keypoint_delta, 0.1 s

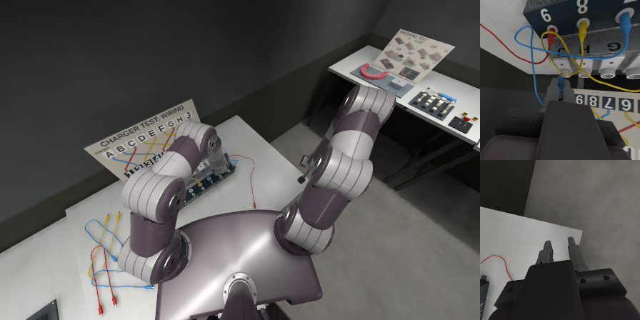R 345 724 415, 22 88 42, 88 0 -47, 32. L -122 755 492, -16 71 68, -98 -1 -22, 11. Base. Camera 908, 0 85 53, 100 0 0

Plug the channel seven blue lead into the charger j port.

R500500500 L498500503511500503490500498 B500500500
